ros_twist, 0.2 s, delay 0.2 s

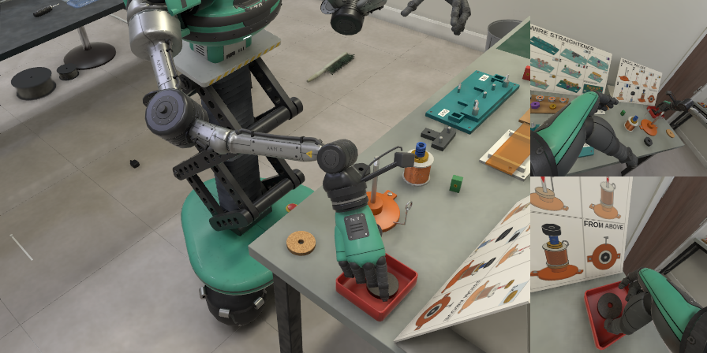R 711 -299 39, 19 18 -97, 70 -71 0, 44, tips 15 7 125, 14 87 125, 7 44 73, -10 41 64, -21 39 58. L 465 203 245, 6 -87 -49, -100 -5 -4, 96, tips 15 12 123, 21 -106 124, 4 -106 125, -13 -107 122, -28 -104 102. Camera 995 -793 779, -55 49 -67, 71 70 -7

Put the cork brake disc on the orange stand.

right_twist: {linear: {x: 0.003, y: 0.000, z: 0.047}, angular: {x: 0.00, y: 0.00, z: 0.00}}
right_gripper: {position: 0.044}
right_thumb: {thumb_x: 0.000, thumb_y: 0.000, thumb_z: 0.000}
right_index: {index_x: 0.000, index_y: 0.000, index_z: 0.000}
right_middle: {middle_x: 0.000, middle_y: 0.000, middle_z: 0.005}
right_ring: {ring_x: 0.000, ring_y: -0.005, ring_z: 0.003}
right_little: {little_x: 0.000, little_y: 0.000, little_z: 0.000}
left_twist: {linear: {x: 0.000, y: 0.000, z: 0.000}, angular: {x: 0.00, y: 0.00, z: 0.00}}
left_gripper: {position: 0.096}
left_thumb: {thumb_x: 0.000, thumb_y: 0.000, thumb_z: 0.000}
left_index: {index_x: 0.000, index_y: 0.000, index_z: 0.000}
left_middle: {middle_x: 0.000, middle_y: 0.000, middle_z: 0.000}
left_ring: {ring_x: 0.000, ring_y: 0.000, ring_z: 0.000}
left_little: {little_x: 0.000, little_y: 0.000, little_z: 0.000}
